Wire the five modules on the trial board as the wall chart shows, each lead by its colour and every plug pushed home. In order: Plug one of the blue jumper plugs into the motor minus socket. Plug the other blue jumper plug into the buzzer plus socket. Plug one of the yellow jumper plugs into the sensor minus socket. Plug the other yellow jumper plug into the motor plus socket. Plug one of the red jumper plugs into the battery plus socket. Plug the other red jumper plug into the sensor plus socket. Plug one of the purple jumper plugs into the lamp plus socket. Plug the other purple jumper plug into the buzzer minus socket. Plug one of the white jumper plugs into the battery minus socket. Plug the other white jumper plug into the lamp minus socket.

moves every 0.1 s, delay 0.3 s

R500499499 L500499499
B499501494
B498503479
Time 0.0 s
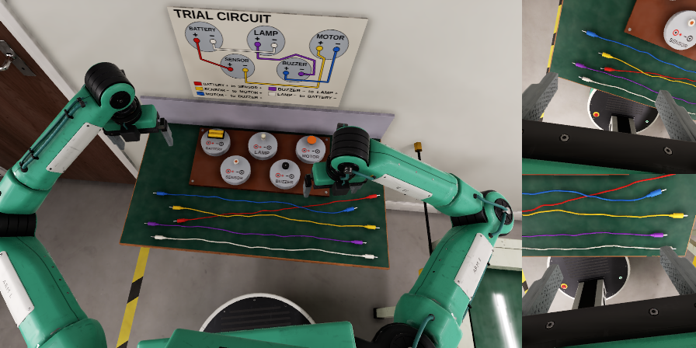C565 R542695326501600500600499508110e622678305 L425678353500600500600500509110e364663296

B497506461
B496508450
B495508449
B496506457
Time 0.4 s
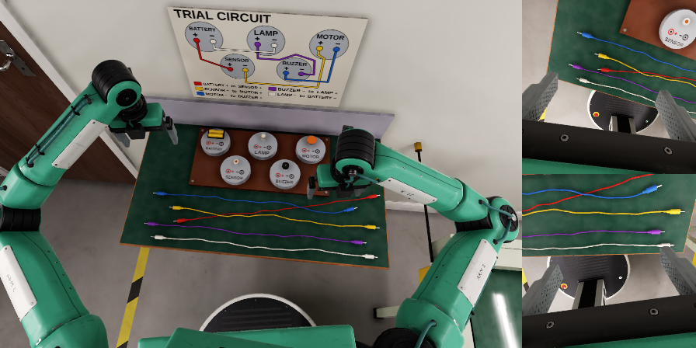C565 R547695322501600499600499502110e627678296 L433678356500600500600500503110e368663303

B497504473
hold
hold
hold
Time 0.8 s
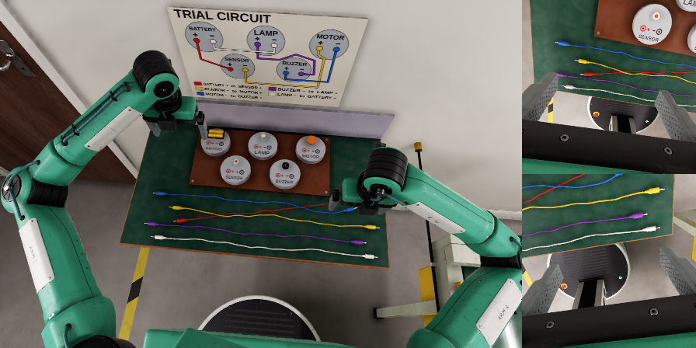C565 R558695313500600500599500490110e633678278 L449678361500600500600500491110e378663316

hold
hold
hold
R498500499499501500500
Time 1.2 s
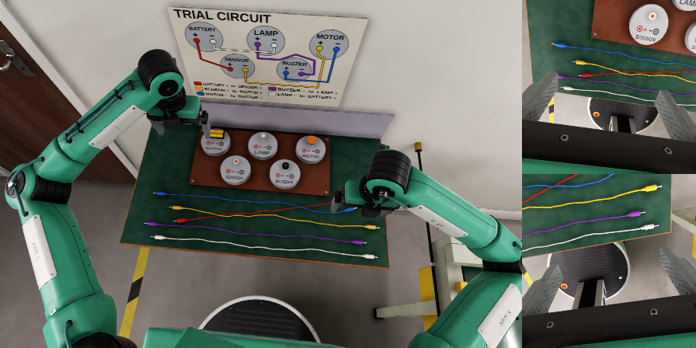C565 R558695313501600499599499490110e634678277 L449678361500600500600500490110e378663316

R497502498498502501500
R495505497496504502500e499499501
R493507495495506502500e500496501
R490508494493507502500e499496503
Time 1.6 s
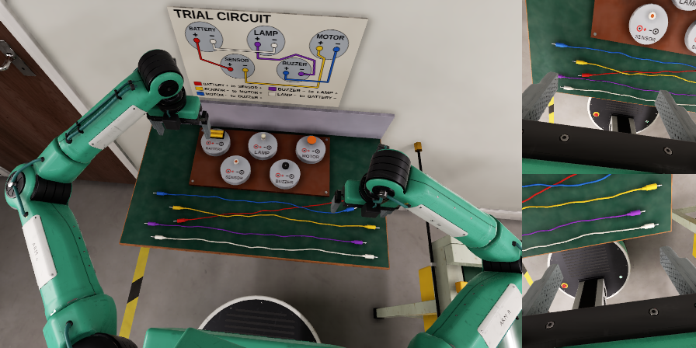C565 R558695313500600498599500488110e633679278 L449678361500600500600500490110e378663316

R488510494491509503500e499496503
R487511493489511503500e498495504
R486513491488514503500e499495503
R484514490486516503500e499495503
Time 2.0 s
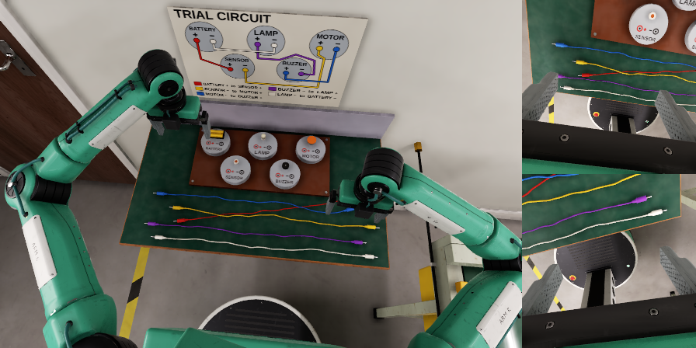C565 R554699311496599488598501478110e633677278 L449678361500600500600500490110e378663316

R484515488484519502500e499493503
R483515488482521501500e498493504
R483515489480524499500e499491504
R483516490478527498500e499489504
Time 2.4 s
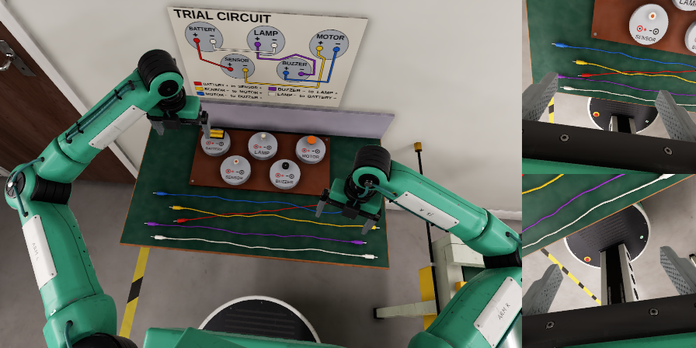C565 R547705307487594470590498456110e633674280 L449678361500600500600500490110e378663316

R484516491477530496500e498490504
R485516493475533493500e499492503
R482516495473536492500e498490504
R471510499473537498500e499490503
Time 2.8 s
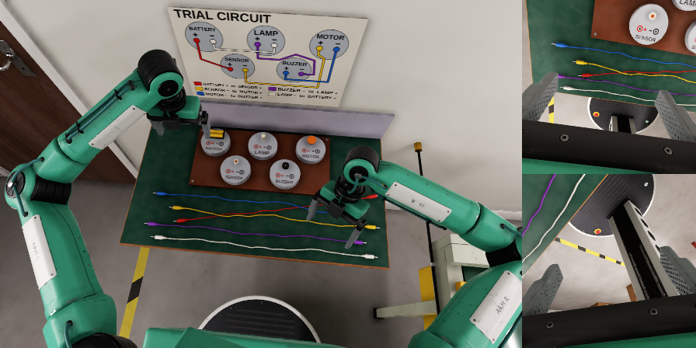C565 R540713303474582449566476428110e632670281 L449678361500600500600500490110e378663316

R458498504477534506500e498493504
R451488510480532511500e496499505
R450484516482533512500e497498504
R454485524481535511500e496500504
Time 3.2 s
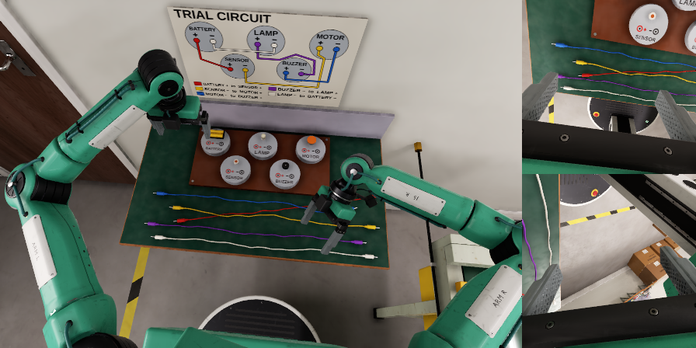C565 R528717303447560441524444421110e631666283 L449678361500600500600500490110e378663316

R461489532479537509500e496501504
R469494540477538507500e498500503
R478502546476539504500e498500503
R487509551475541501500e496500504
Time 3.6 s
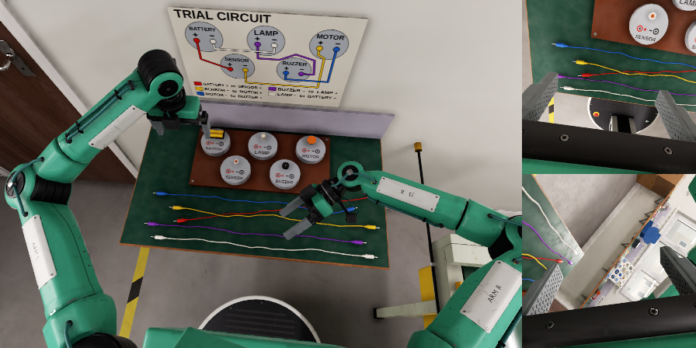C565 R511711311418538458500426433110e630665284 L449678361500600500600500490110e378663316

R496518551476541499500e496500504
R504521549481539498500e497502503
R511520545487535496500e498503502
R516521539491532492500
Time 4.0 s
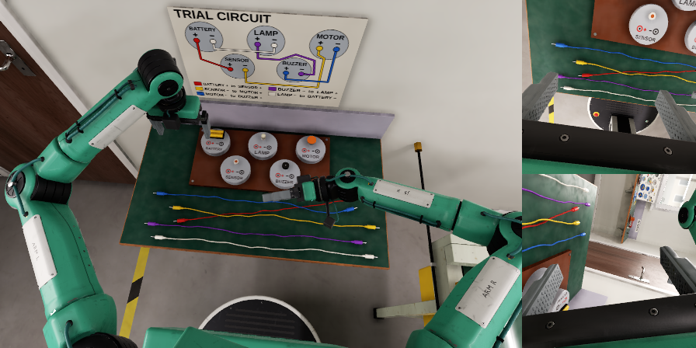C565 R503716334404528506471407479110e628664286 L449678361500600500600500490110e378663316

R521525530491530489500
R526529521490528486500e497506502
R530533512488525484500e499505501
R531533503486523482500e496503504
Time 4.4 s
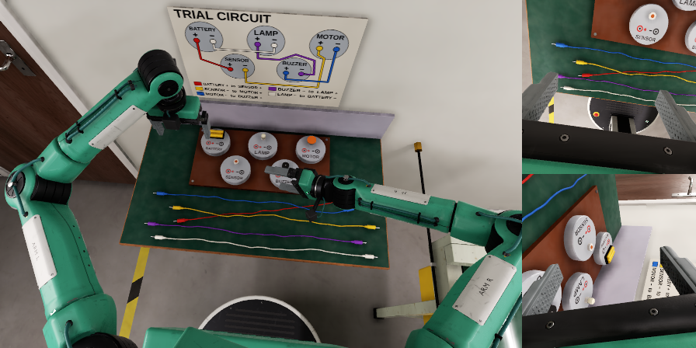C565 R510726351420542543459410513110e628665287 L449678361500600500600500490110e378663316

R527527499484523483500e490499510
R523520498483524485500e485491516
R521513497484524486500e481487519
R521508494486524485500e479485520
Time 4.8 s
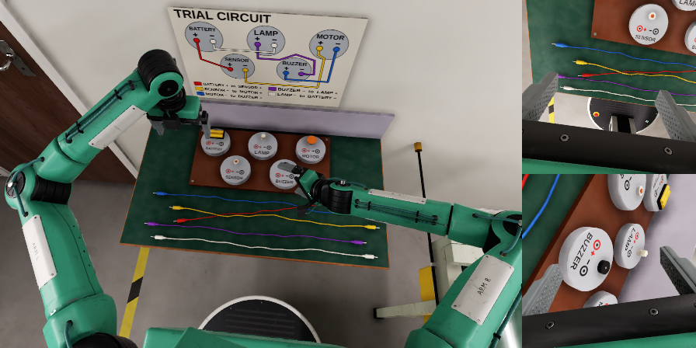C565 R523740354452568555450427547110e627666288 L449678361500600500600500490110e378663316

R522503490488523484500e479485519
R523500487490522484500e480487517
R523496486491521484500e481488516
R522492484492520484500e481487514 Le502500501
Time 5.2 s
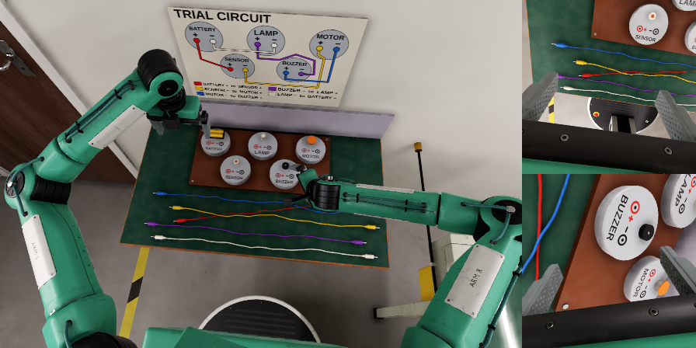C565 R533745352487586549459451577110e619660295 L449678361500600500600500490110e378663316

R521488483494518484500e481488513
R520487483495516484500e482487512
R519485483496515484500
R519484483497514485500
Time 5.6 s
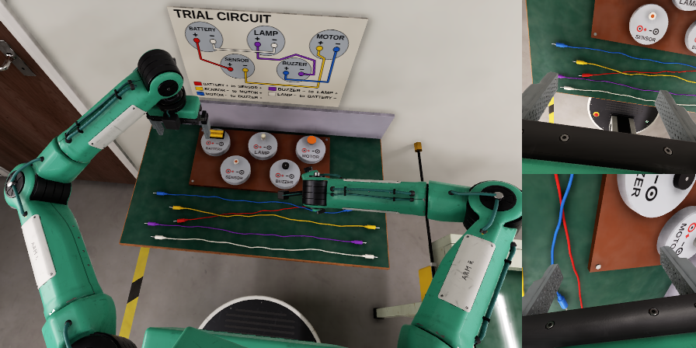C565 R543743346521591537475468592110e612655301 L449678361500600500600500490110e378663316

R520486482496512486500
R520488482496511486500
R521490481495511487500
R520492481495510488500e494496503
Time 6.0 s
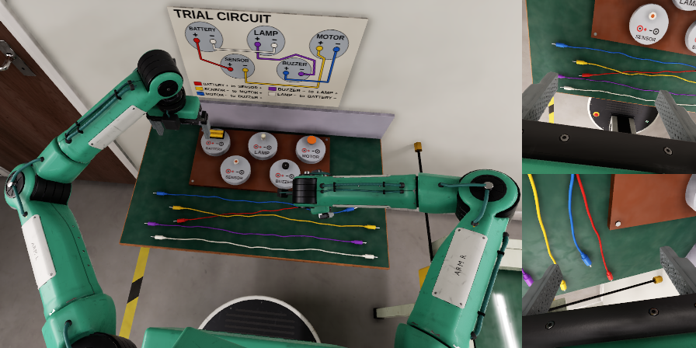C565 R552737339547585525489478597110e607650304 L449678361500600500600500490110e378663316

R518493483496509489500e494495503
R515493486496507491500
R511494489497506493500
R508496492498504495500
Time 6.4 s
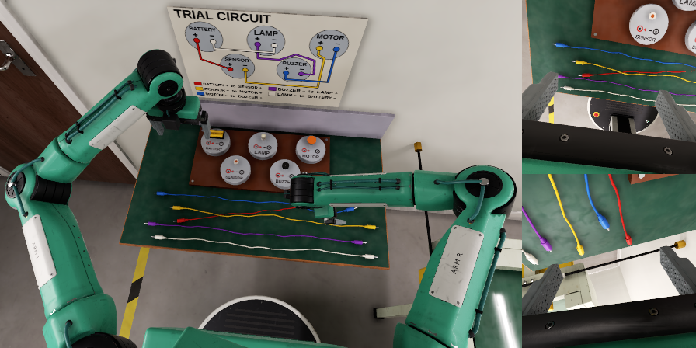C565 R561734331564576511500486599110e605649305 L449678361500600500600500490110e378663316

R504498495499502497500
hold
R501499499
R501499499
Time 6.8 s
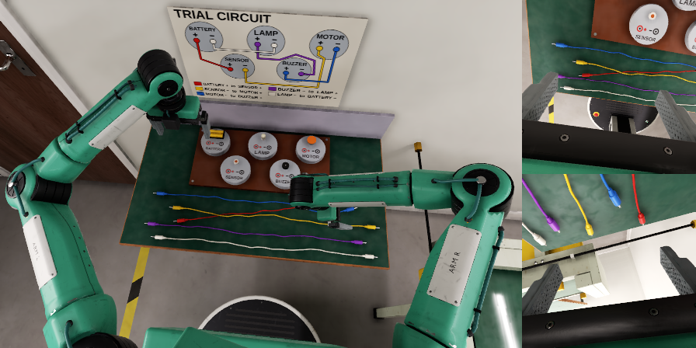C565 R564732328570571505505489599110e604648305 L449678361500600500600500490110e378663316

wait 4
R500499498
hold
hold
R501499499
hold
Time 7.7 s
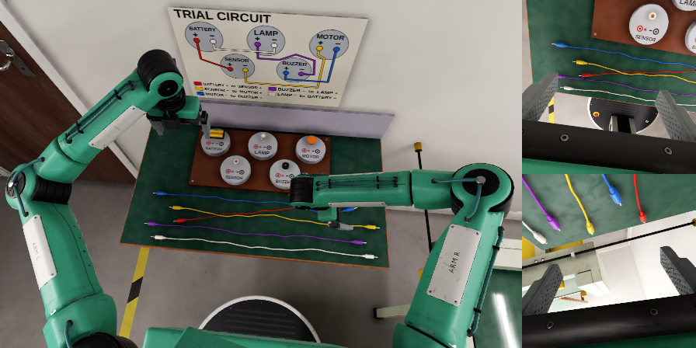C565 R564732328570571504505489599110e604648305 L449678361500600500600500490110e378663316

R501499499500500500460 L499501498500501501460
R500500500499499500460 L498505498499503502460e500499500
R500502500499499500460 L496511496497507503460e498497499
R500504501500498499461 L493518495495511505461e498498499
R500506501500498499500 L491523494494514507500e498496499
R500506502499497499500 L490525494494515508500e498490499
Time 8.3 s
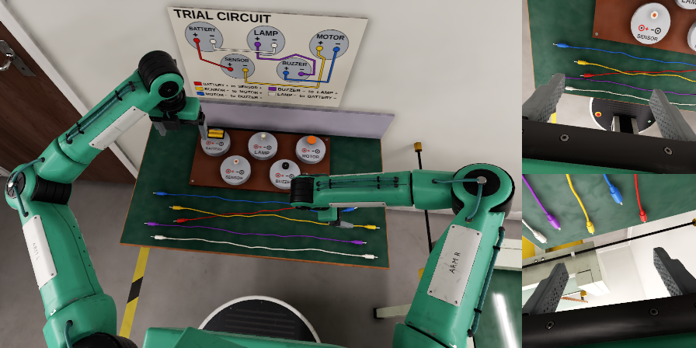C565 R564732328570571504504490599074e604648305 L448680361498600499599502487074e377663316

R501506502499497499500 L489525493494515508500e496484499
R501506501499497499500e499503501 L489526493493516508500e498483499
R500506501499497499500e495504503 L489526494493516508500e500484499
R500505502499497499500 L489525494494516508500e504484502
